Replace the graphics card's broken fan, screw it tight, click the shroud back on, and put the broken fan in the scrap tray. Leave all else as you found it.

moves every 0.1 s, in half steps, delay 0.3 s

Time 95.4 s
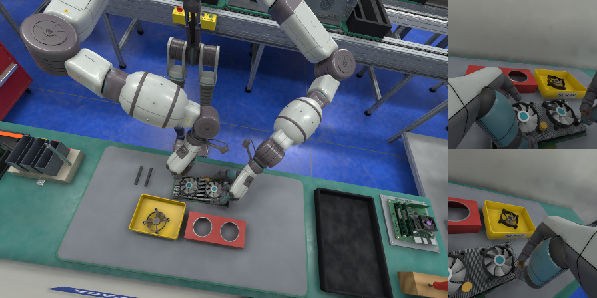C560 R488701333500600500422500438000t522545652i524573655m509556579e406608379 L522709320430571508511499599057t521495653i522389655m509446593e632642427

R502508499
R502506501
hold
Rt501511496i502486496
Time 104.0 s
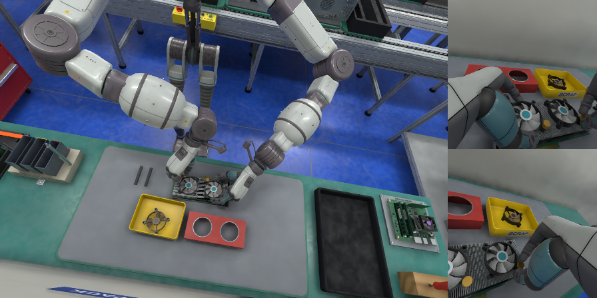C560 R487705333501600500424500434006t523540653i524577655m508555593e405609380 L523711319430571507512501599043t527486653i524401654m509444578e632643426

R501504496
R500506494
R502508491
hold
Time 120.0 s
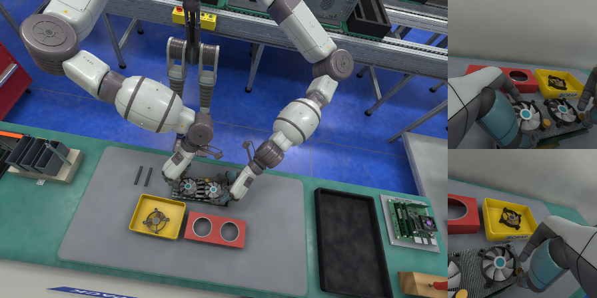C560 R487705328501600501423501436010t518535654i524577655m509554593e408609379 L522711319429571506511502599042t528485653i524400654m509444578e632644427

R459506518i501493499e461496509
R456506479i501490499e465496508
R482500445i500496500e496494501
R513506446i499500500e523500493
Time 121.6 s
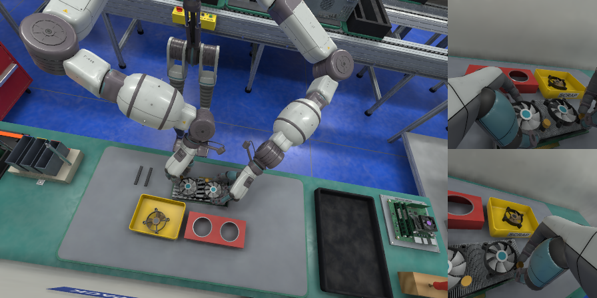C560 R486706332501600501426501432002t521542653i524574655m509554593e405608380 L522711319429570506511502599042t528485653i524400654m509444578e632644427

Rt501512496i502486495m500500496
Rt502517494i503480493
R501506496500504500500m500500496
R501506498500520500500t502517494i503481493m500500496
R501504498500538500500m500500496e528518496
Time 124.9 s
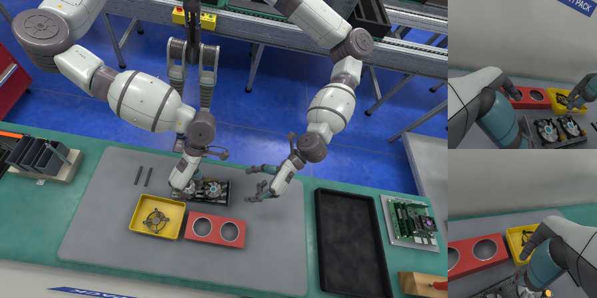C560 R500690308530594486429512430011t521536653i523580655m509554592e403605380 L550687317424565508510499599057t522495653i521389654m509445592e644627437

R523518451484468482500e480524510
R523518451484466482500
R524524453485466484500
R524526453485468484500
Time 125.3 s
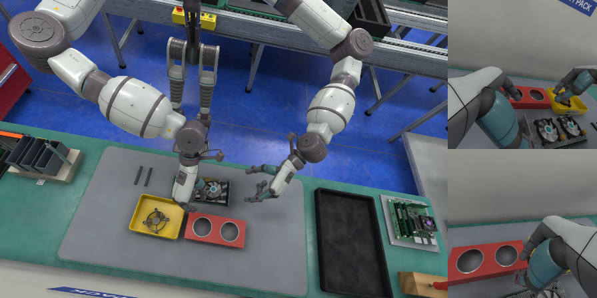C560 R505691300542590485446511417011t521536653i523580655m508554593e399608381 L551687317424565508510499599057t522495653i521389654m509445592e644628437

R523526451484468482500
R524528453484468482500e508532506
R521524456487472483500
R517518466490478486500
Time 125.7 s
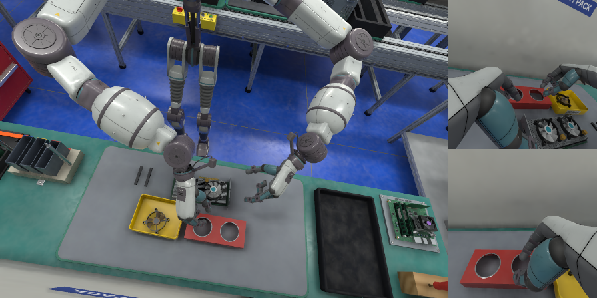C560 R512696289556582488471506405011t521536653i523580655m508554593e398615383 L551687317424565508510499599057t522495653i521389654m509445592e644628437

R512516476491484490500
R507510488
L500500500
R500502500
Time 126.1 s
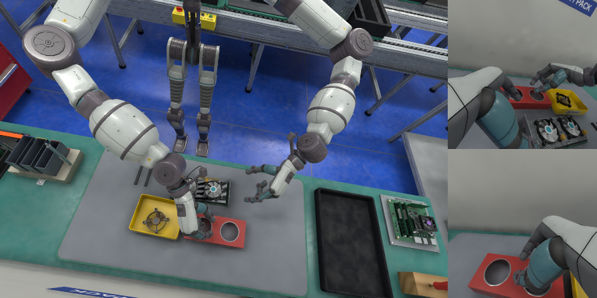C560 R516698282564577492486501401011t521536653i523580655m508554593e402618383 L551687317424565508510499599057t522495653i521389654m509445592e644628437

R498502501500500500500
hold
hold
hold
R500502500
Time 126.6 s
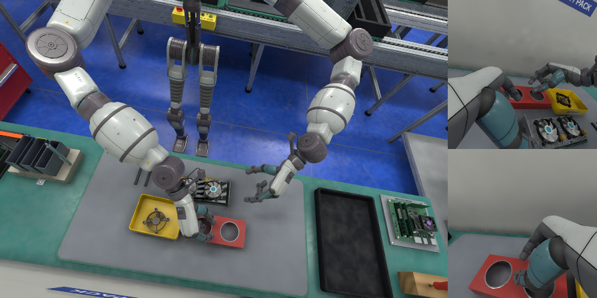C560 R516699282564576491486501401011t521536653i523580655m508554593e402619383 L551687317424565508510499599057t522495653i521389654m509445592e644628437

R501500502
R499500504 L501504502
hold
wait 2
Ri500501500
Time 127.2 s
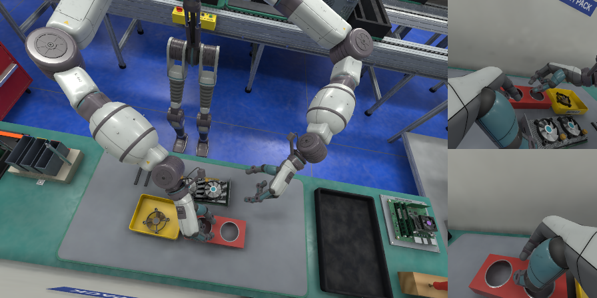C560 R516699283564576491486501401011t521536653i523580655m508554593e401619383 L551688317424565508510499599057t522495653i521389654m509445592e644628437

Rt500492502i500510502m500501507 L500500500
Rt499476503i499524503m499506529
Rt500462501i502536501m498535554
Rt501460497i503537496m498563551
Rt501471495i507526495m499563531
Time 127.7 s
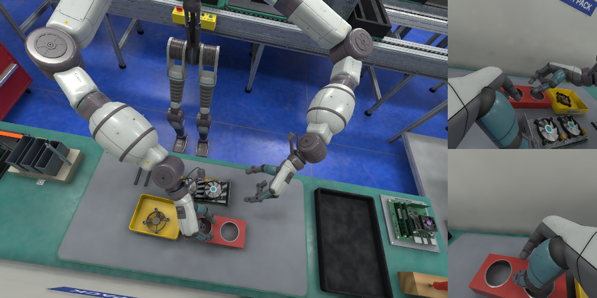C560 R516699283564576491486501401034t521522656i523597658m508555612e401619383 L551688317424565508510499599057t522495653i521389654m509445592e644628437

Rm500545509
Rt500494498m500522501
hold
hold
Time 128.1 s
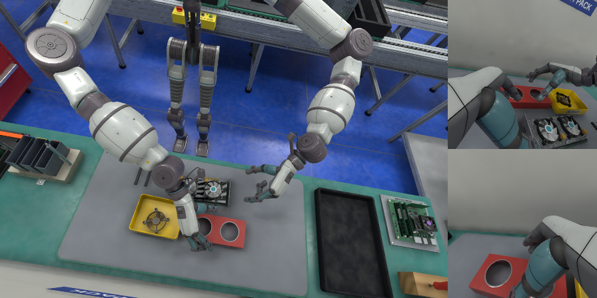C560 R516699283564576491486501401114t522488652i528623655m506621655e401619383 L551688317424565508510499599057t522495653i521389654m509445592e644628437

hold
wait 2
R515512502t500505502i500501500m500497500
R528528504t500506502i500503499m500499500
R529544506498502501500t500511503i500499500m500498500
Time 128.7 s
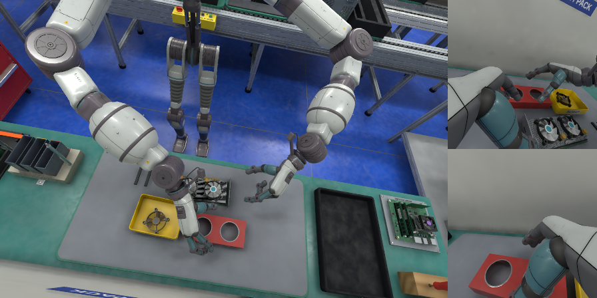C560 R516699283564576491486501401119t522486652i529624655m506630655e401619383 L551688317424565508510499599057t522495653i521389654m509445592e644628437

R520550503t500501501i500500499m500498500e524544505
R509552502t500501500i501500500m500499500
R502542499t500506501i500496501m500497500
R500524500t500498500i500501500
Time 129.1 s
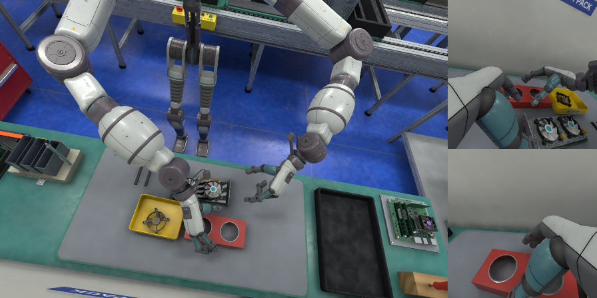C560 R521708283564577490485500401112t522494654i529624655m506628655e407626384 L551688317424565508510499599057t522495653i521389654m509445592e644628437

hold
hold
hold
R500502500t500501500i500499500m500499500
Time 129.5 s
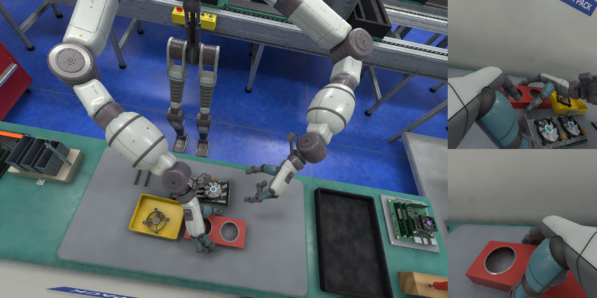C560 R521712283564576490485500401111t522493654i530624655m506625655e409630384 L550688317424565508510499599057t522495653i521389654m509445592e644628437

Rt500505500i500495500m500495500
Rt500508500i500492500m500492500
Rt500510500i500490500m500489500
Rt500510500i500490500m500489500
Rt500510500i500490500m500489500
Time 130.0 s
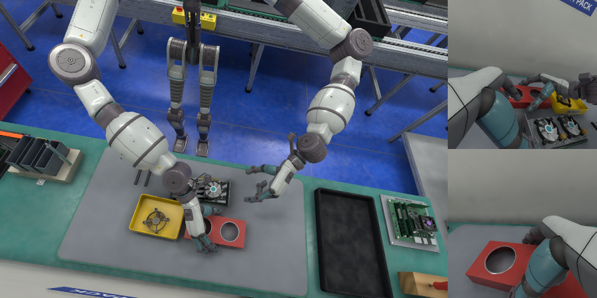C560 R521712283564576490485500401107t522495654i530621655m506623655e409630384 L551688317424565508510499599057t522495653i521389654m509445592e644628437

Rt500499500i500501500m499500500
Rt500516501i500492501m500496500
Rt501534499i500482500m500491499
Rt503547495i500472499m500486499
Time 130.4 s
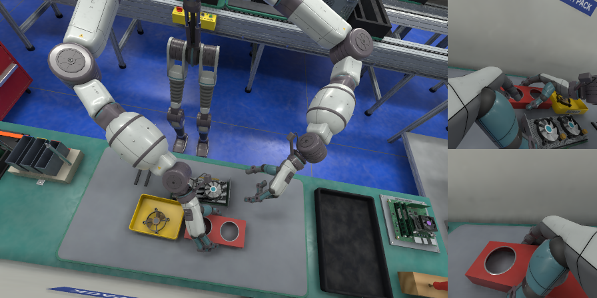C560 R521712283564576490485500401091t522501653i529612655m506612655e409630384 L551688317424565508510499599057t522495653i521389654m509445592e644628437

R500498500i500472499
R500482500t503545494i500471498m500484498
R500462500
R500442500e485458490
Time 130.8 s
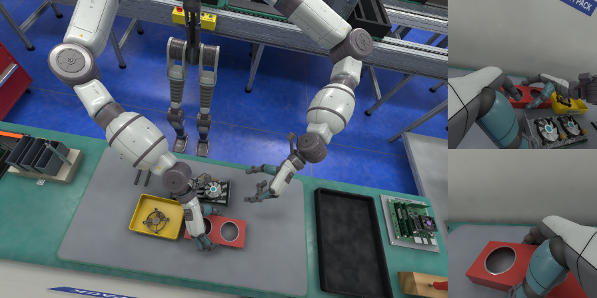C560 R521712283564576490485500401087t522505654i530612655m506613655e409630384 L551688317424565508510499599057t522495653i521389654m509445592e644628437

R497436505e478450490
R483442526500498500500
R468458553502496499500
R453474574502494499500
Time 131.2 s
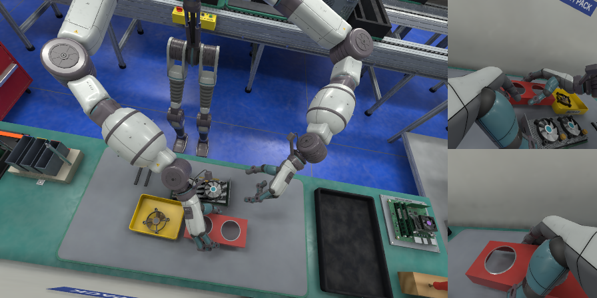C560 R521702284564576490485500401087t522505654i530612655m506613654e405623383 L551688317424565508510499599057t522495653i521389654m509445592e644628437

R448480584500494500500e408490533
R446496587500494500500e413498538
R455506580502494499500e426504538
R466512562502494499500e445510533
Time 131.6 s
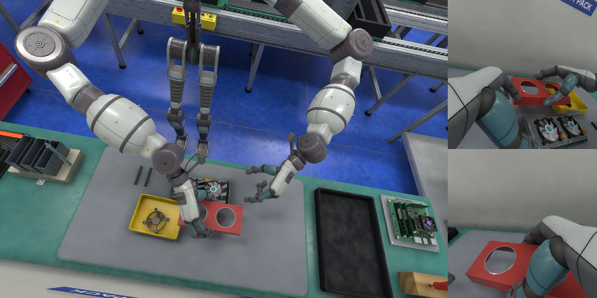C560 R512695297564577491487500401087t522505654i530612655m506613654e389621388 L551688317424565508510499599057t522495653i521389654m509445592e644628437

R477512542e463508523
R488510522e481504512
Re492498502
hold
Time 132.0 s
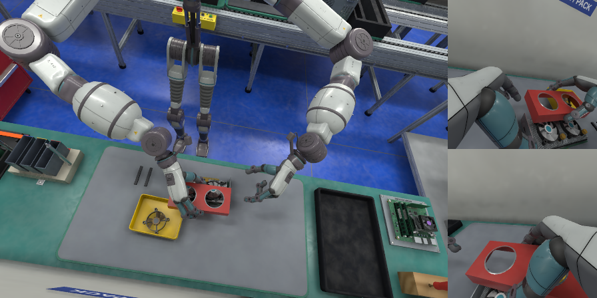C560 R504697311564576493490500400087t522505654i530612655m506613654e376623395 L551688317424565508510499599057t522495653i521389654m509445592e644628437

hold
hold
hold
hold
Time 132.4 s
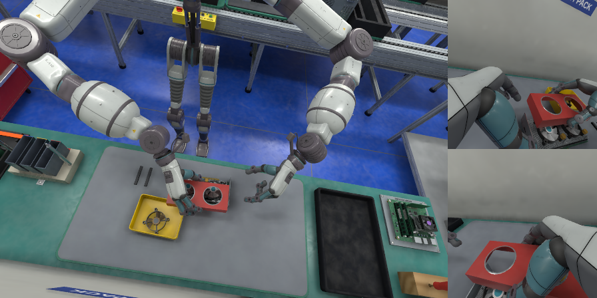C560 R504697311564576494490500400087t522505654i530612655m506613654e376623395 L551688317424565508510499599057t522495653i521389654m509445592e644628437

R501498516
R504500536500498500500
R507506552
R507512552499498498500e485526519
R506528536e494528516
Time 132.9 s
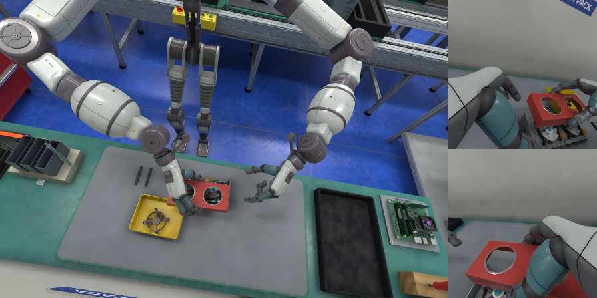C560 R504697315564577494491500400087t522505654i530612655m506613654e374623396 L551688317424565508510499599057t522495653i521389654m509445592e644628437

R504540513e505530509
R501540502500500500500e508526506
R500530500e506520505
R500518500e503512503
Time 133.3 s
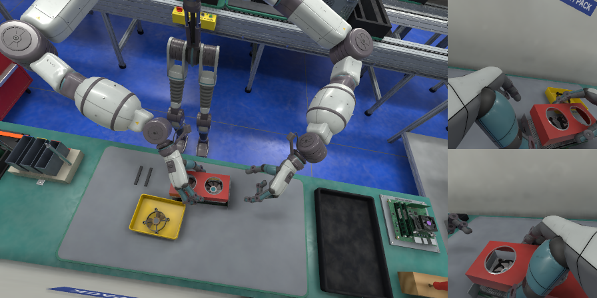C560 R505701322565576494492500400087t522505654i530612655m506613654e373629399 L550687317424565508510499599057t522495653i521389654m509445592e644628437

R500516500
R500516500
R500512500
R498510501
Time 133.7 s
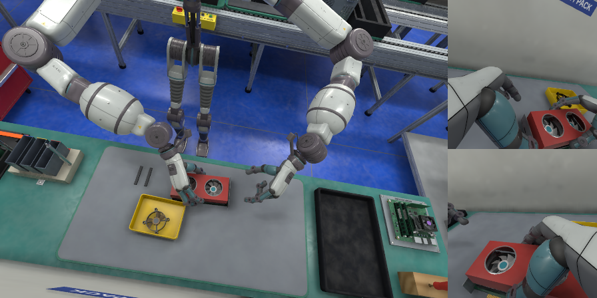C560 R505707322565576494492500400087t522505654i530612655m506613654e374633400 L551688317424565508510499599057t522495653i521389654m509445592e644628437

hold
hold
R500508500
R500510500
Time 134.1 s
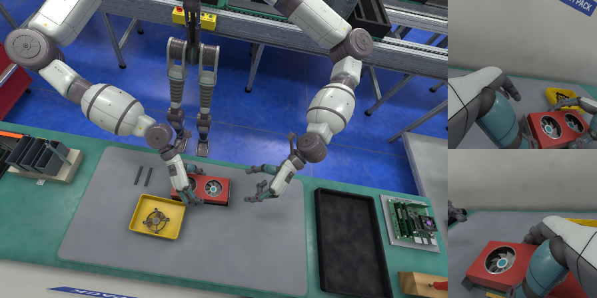C560 R505708322565576494492499400087t523505654i530612655m506613654e374633400 L551688317424565508510499599057t522495653i521389654m509445592e644628437

R500514500
R500522500
R500528500
R501532502
R500532500
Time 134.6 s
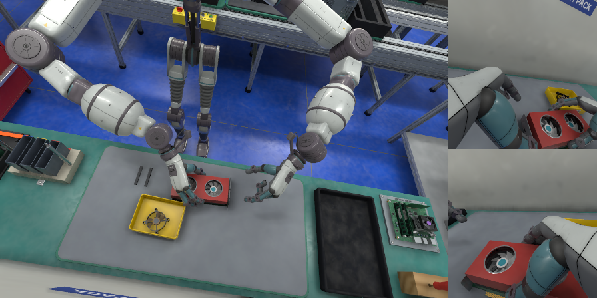C560 R505708322565576494492499400087t524505654i531612655m507612654e374634400 L550688317424565508510499599057t522495653i521389654m509445592e644628437

hold
R502530499
hold
R502528499
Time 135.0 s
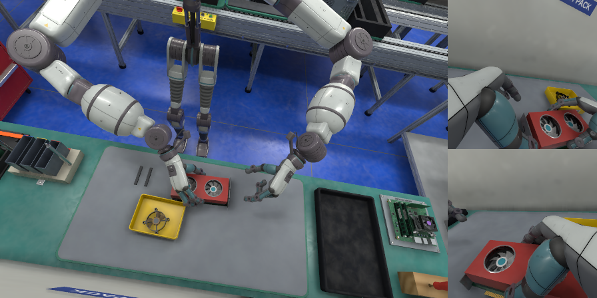C560 R505709322566575494493499400087t526505654i532612655m507612654e374635401 L550688318424565508510499599057t522495653i521389654m509445592e644628437

R502520499
R502512499
R502502499e503494495
R502496499e503488495
R502496499
R500496500
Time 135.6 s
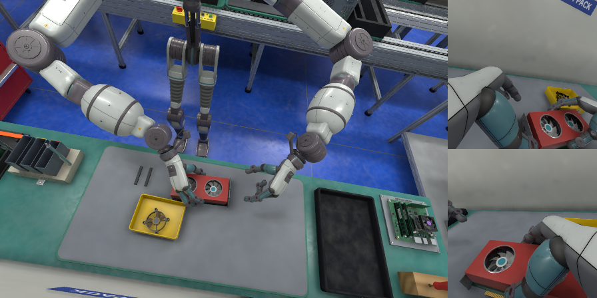C560 R505708322565576494493499400087t525505654i531612655m507612654e374634400 L551688317424565508510499599057t522495653i521389654m509445592e644628437

hold
hold
R500500500t501523500i500485501m500492500 L503500503t499502500i500498500
R500502500t501500500i501500500m501500500 L509496508t499505500i500495500
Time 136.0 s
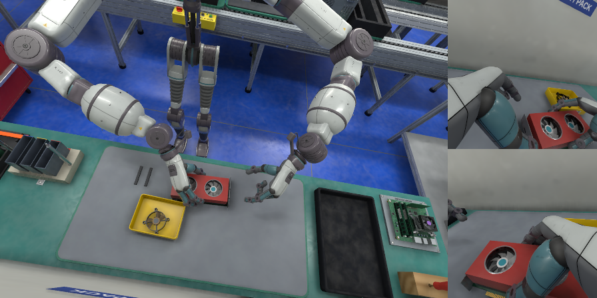C560 R505708322565576494492500400087t522505654i530612655m506613654e374633400 L551687317424565508510499599057t522495653i521389654m509445592e644628437

Ri500501500m500501500 L514494511t500509500i500492500
Rt501500500 L516494512t500511500i500490500
Rt500501500i500501500m500501500 L518492511t500511500i500491500
R501500502t500499500i500501500m500501500 L517490509t500510499i500490499
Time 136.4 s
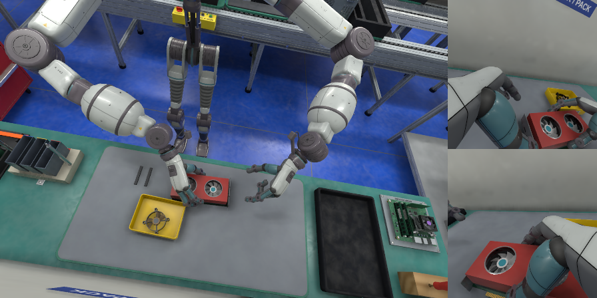C560 R505708322565576494492499400091t523502654i530614655m506614654e374633400 L552686318424565508510499599064t521499653i521385654m509445592e645626438

R499486502t500496500i500505500m500505500 L515490510t500507499
R499468502t500491500i500509500m500509500 L515492510i501496499
R499446502t499489500i500509500m500511500e487462491 L516490512
R497432503t499490499i500507500m500511500e483452491 L516490512
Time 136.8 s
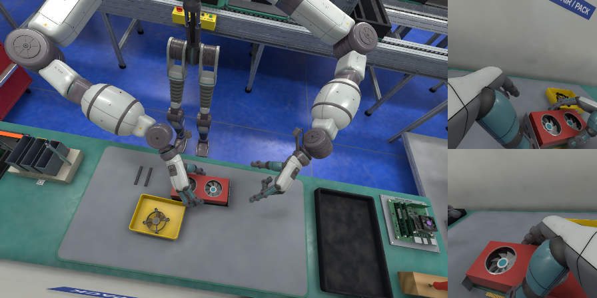C560 R505707322565576494492499400095t522501653i530616655m506616654e374633400 L555684320424565508510499599083t521513652i521372653m509445592e647623441

R485426513501500496500t500493499i500506499e468454503 L515490510
R470432525500500492500t500496499m500504500e450466523 L515490510
R455444540500500487500e435482542 L514492511
R446450549500498485500e427492557 L514488511
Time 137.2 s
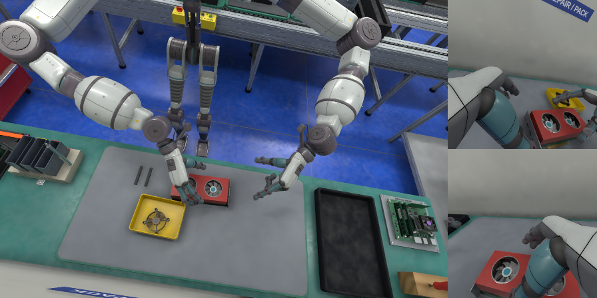C560 R503692324566575494491499400119t522488652i530628654m506629654e370624399 L559681323424565508510499599085t521514652i522371653m509445592e649620444

R443460554499500484500e425500564 L515488510
R446464551499500484500 L515488510
R457474540500498487500 L513494509
R472482525500498492500 L512494507
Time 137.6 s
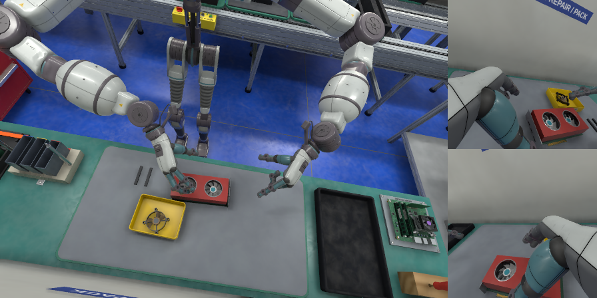C560 R493681334573568493491499400119t522487652i530628654m506630655e355622410 L562679325424565508510499599085t521514652i522371653m509445592e650616446

R487492512
hold
hold
hold
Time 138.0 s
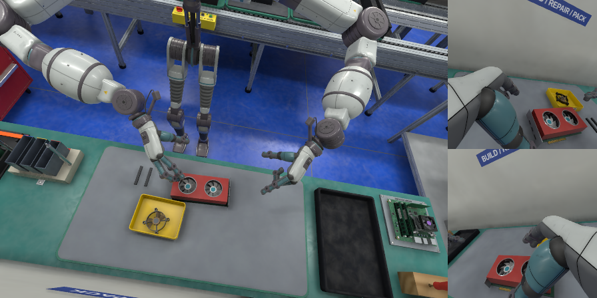C560 R488678339576564493491500400119t522487652i530628654m506630655e347622418 L564678326424565508510499599085t521514652i522371653m509445592e652613447

hold
hold
hold
L500500500
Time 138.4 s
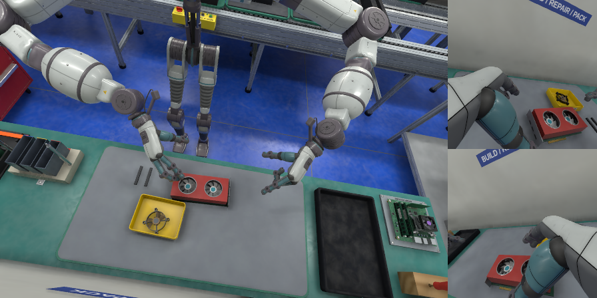C560 R488678338576564493492500400119t522487652i530628654m506630655e347622418 L564678326424565508510499599085t521514652i522371653m509445592e652614447

hold
hold
hold
hold
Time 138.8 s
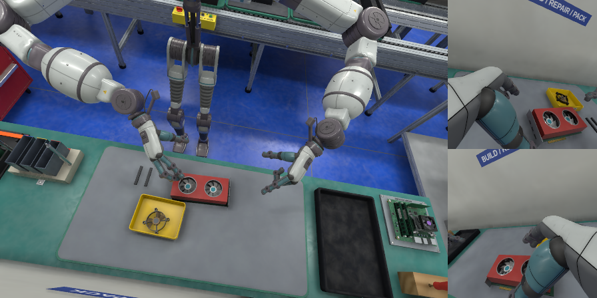C560 R488678338576564493492500400119t522487652i530628654m506630655e347622418 L564678326424565508510499599085t521514652i522371653m509445592e652614447

hold
hold
hold
hold
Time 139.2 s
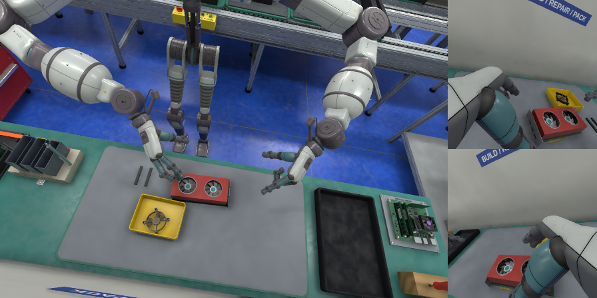C560 R488678338576564493492500400119t522487652i530628654m506630655e347622418 L564678326424565508510499599085t521514652i522371653m509445592e652614447

done
